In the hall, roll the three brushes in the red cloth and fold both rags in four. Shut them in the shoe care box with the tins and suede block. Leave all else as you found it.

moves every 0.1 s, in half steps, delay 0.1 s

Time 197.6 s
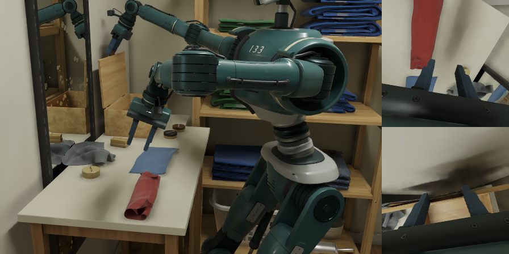C517 R412552687449586508516500599060e504530654 L463597513466594503406466502039e502532440

R488502502
R488502502
R488502502
R490502500
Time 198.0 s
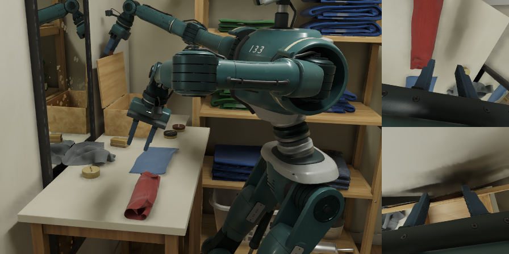C517 R410552687449586508516500599060e502529653 L463597513466594503406466502039e502532440

R492502502
hold
hold
R498502500
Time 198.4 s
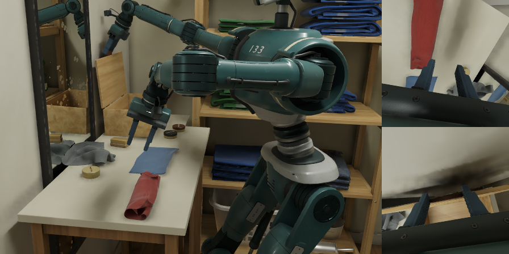C517 R409553687449585508516500599060e501528652 L463597513466594503406466502039e502532440

hold
R500502500
R502502500
R504502499
R506502499
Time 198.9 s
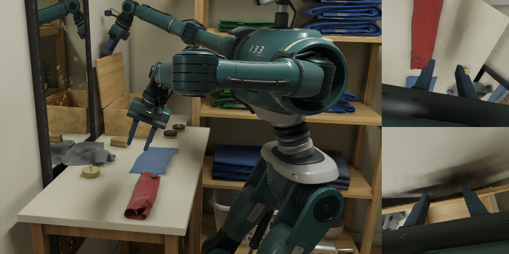C517 R410552687449585509516500599060e502529653 L463597513466594503406466502039e502532440

R506502499
R506502499500498500500
R506502499
R506502499
